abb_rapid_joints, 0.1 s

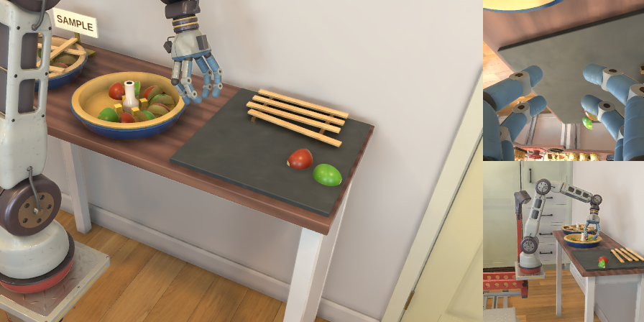R joints 12 8 102 -25 79 11, 724 -191 113, -21 -38 -90, 95 -30 -10, 40, tips 18 -28 147, 18 28 146, -18 27 146, -18 -27 146. Torso joints 199. Base. Camera -177 -669 683, 75 30 -60, 42 -91 7
MoveAbsJ [11.7,8.4,102.1,-25.2,78.9,11.4], vmax, fine, tool0;
g_MoveTo 39.7;
Set_thumb [18.2,-27.9,146.6];
Set_index [18.4,27.8,146.4];
Set_middle [-18.4,27.4,146.3];
Set_ring [-18.4,-27.3,146.5];
Set_torso [198.8];
Set_base [0.0,0.0,0.0];

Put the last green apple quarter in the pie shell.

MoveAbsJ [18.1,9.1,101.6,-26.9,75.1,4.6], vmax, fine, tool0;
g_MoveTo 39.8;
Set_thumb [18.2,-28.0,146.5];
Set_index [18.4,27.0,146.4];
Set_middle [-18.4,27.3,146.2];
Set_ring [-18.4,-26.9,146.5];
Set_base [0.0,-0.1,0.0];
